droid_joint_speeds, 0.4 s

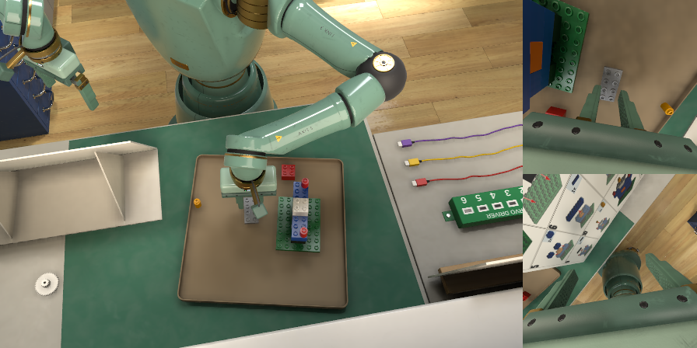R joints 133 13 -100 94 -95 103 -134, 475 -5 218, 0 0 -100, 0 -100 0, 110. L joints 110 82 -103 118 117 -98 100, 436 401 45, 1 -1 -100, 55 -83 1, 29. Torso joints 198. Base. Camera 790 671 978, -40 -27 -88, -52 86 -2

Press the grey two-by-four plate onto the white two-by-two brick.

[0.00, 0.00, 0.00, 0.00, 0.00, 0.00, 0.00, 0.00, -0.12, -0.03, -0.03, -0.04, -0.16, 0.18, -0.08, 0.74, 0.000, 0.000, 0.000, 0.000]
